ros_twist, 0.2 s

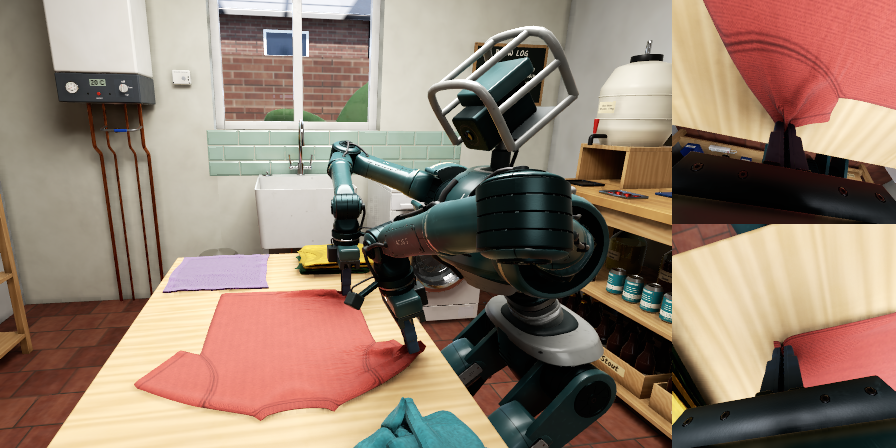R 338 -104 822, -1 1 -100, 0 100 1, 3. L 259 163 827, -28 -1 -96, 2 -100 0, 3. Base. Camera 491 795 1230, -13 -96 -26, -99 14 1

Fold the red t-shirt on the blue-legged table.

right_twist: {linear: {x: -0.006, y: -0.007, z: -0.006}, angular: {x: -0.02, y: -0.06, z: 0.08}}
right_gripper: {position: 0.013}
left_twist: {linear: {x: -0.007, y: 0.006, z: -0.020}, angular: {x: -0.03, y: -0.03, z: 0.00}}
left_gripper: {position: 0.013}
cmd_vel: {linear: {x: 0.000, y: 0.000}, angular: {z: 0.00}}
